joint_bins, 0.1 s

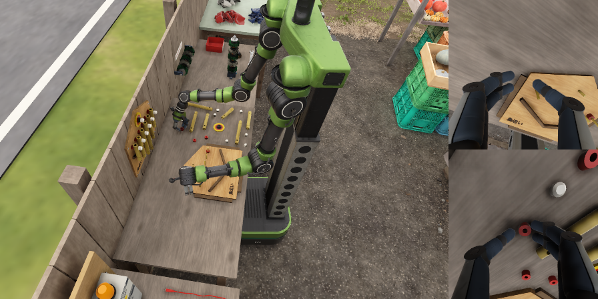R joints 9 11 68 35 -61 112, 556 -248 824, -4 -3 -100, -70 -72 5, 26, tips 0 -22 146, 12 21 147, -12 22 147. L joints 15 1 95 40 -94 94, 477 252 915, 0 0 -100, 27 -96 0, 30, tips 0 24 145, 12 -23 146, -12 -23 146. Torso joints 773. Base. Camera 346 1009 2225, -4 -61 -79, -100 1 4

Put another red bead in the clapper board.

128 128 127 128 128 127 34 128 129 128 128 126 128 128 127 128 128 128 128 128 128 128 60 128 128 128 128 128 128 128 128 128 128 128 128 128
